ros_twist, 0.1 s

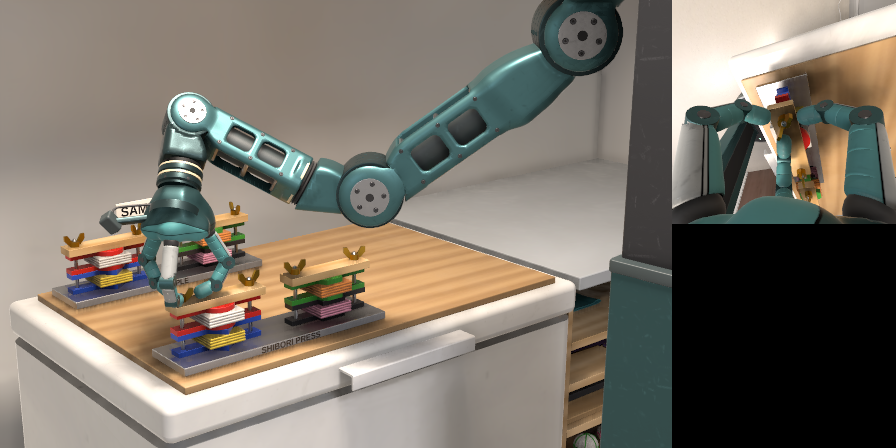R 406 412 104, 0 0 -100, 63 -77 0, 34, tips 0 -25 136, 22 13 137, -22 13 137. Base. Camera -779 1239 618, 70 -66 -27, -69 -73 -1

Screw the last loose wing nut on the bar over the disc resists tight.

twist: {linear: {x: 0.000, y: 0.000, z: 0.000}, angular: {x: 0.00, y: 0.00, z: 0.00}}
gripper: {position: 0.026}
thumb: {thumb_x: 0.000, thumb_y: 0.016, thumb_z: 0.000}
index: {index_x: -0.031, index_y: -0.018, index_z: -0.009}
middle: {middle_x: 0.031, middle_y: -0.018, middle_z: -0.009}
cmd_vel: {linear: {x: 0.000, y: 0.000}, angular: {z: 0.00}}
